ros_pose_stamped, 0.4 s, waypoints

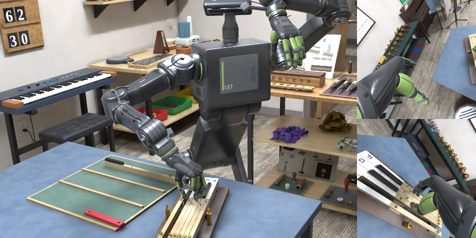R 520 -360 895, 8 -6 -100, 53 85 0, 24, tips 15 27 124, 23 66 125, 6 66 125, -10 40 66, -22 39 60. L 427 -4 1251, 0 0 -100, -100 0 0, 96, tips 15 12 123, 21 -106 124, 4 -106 125, -13 -107 122, -28 -104 102. Base. Camera 1712 -742 1556, -91 27 -32, 30 95 -5
right_pose: {position: {x: 0.5196, y: -0.3604, z: 0.8951}, orientation: {x: 0.273, y: 0.961, z: -0.015, w: 0.047}}
right_gripper: {position: 0.0241}
right_thumb: {thumb_x: 0.0147, thumb_y: 0.0271, thumb_z: 0.1241}
right_index: {index_x: 0.0234, index_y: 0.0663, index_z: 0.1253}
right_middle: {middle_x: 0.0063, middle_y: 0.0660, middle_z: 0.1252}
right_ring: {ring_x: -0.0097, ring_y: 0.0405, ring_z: 0.0660}
right_little: {little_x: -0.0217, little_y: 0.0393, little_z: 0.0595}
left_pose: {position: {x: 0.4271, y: -0.0038, z: 1.2507}, orientation: {x: 0.707, y: -0.707, z: -0.001, w: 0.000}}
left_gripper: {position: 0.0960}
left_thumb: {thumb_x: 0.0151, thumb_y: 0.0120, thumb_z: 0.1231}
left_index: {index_x: 0.0211, index_y: -0.1057, index_z: 0.1242}
left_middle: {middle_x: 0.0040, middle_y: -0.1062, middle_z: 0.1253}
left_ring: {ring_x: -0.0125, ring_y: -0.1069, ring_z: 0.1215}
left_little: {little_x: -0.0281, little_y: -0.1044, little_z: 0.1022}
base: {forward: 0.0000, left: 0.0000, turn_left: 0.000}

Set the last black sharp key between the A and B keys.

right_pose: {position: {x: 0.3657, y: -0.3950, z: 0.9143}, orientation: {x: 0.043, y: 0.999, z: -0.004, w: 0.031}}
right_gripper: {position: 0.0254}
right_thumb: {thumb_x: 0.0148, thumb_y: 0.0263, thumb_z: 0.1241}
right_index: {index_x: 0.0234, index_y: 0.0670, index_z: 0.1253}
right_middle: {middle_x: 0.0063, middle_y: 0.0666, middle_z: 0.1252}
right_ring: {ring_x: -0.0097, ring_y: 0.0405, ring_z: 0.0661}
right_little: {little_x: -0.0215, little_y: 0.0393, little_z: 0.0596}
left_pose: {position: {x: 0.4266, y: -0.0037, z: 1.2509}, orientation: {x: 0.707, y: -0.707, z: -0.001, w: 0.000}}
base: {forward: -0.0001, left: -0.0001, turn_left: 0.000}
